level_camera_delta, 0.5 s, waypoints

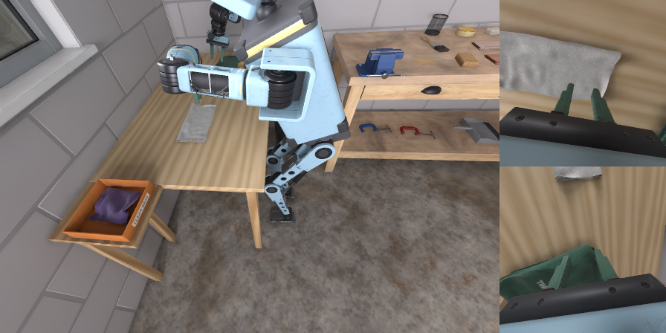R -219 491 1182, -25 97 2, -96 -25 11, 44. L -312 590 952, -9 100 -1, 15 2 99, 34. Base. Camera 1481, -6 77 63, 100 8 0

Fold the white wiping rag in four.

R500500499500500500501 L496555559497497498501 B500500500
